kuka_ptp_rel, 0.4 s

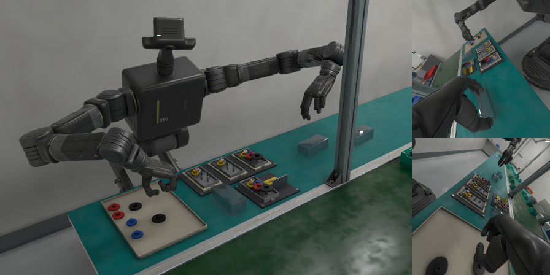R joints 106 62 -76 95 118 -77 -52, 531 -249 50, 0 0 -100, 9 100 0, 7, tips 17 32 106, 18 63 108, 6 44 74, -10 40 66, -21 39 59. L joints 127 73 -90 86 128 -91 -62, 501 380 122, 0 0 -100, -17 99 0, 59, tips 15 -10 125, 24 -84 125, 6 -84 125, -10 -40 66, -21 -39 60. Torso joints 90. Base. Camera 1400 -604 661, -78 46 -43, 54 84 -7

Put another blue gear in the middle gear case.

R: PTP_REL {A1 -0.92, A2 4.70, A3 0.15, A4 -8.90, A5 2.49, A6 -5.56, A7 -10.80}
R: GRIP(6.9)
L: GRIP(59.8)
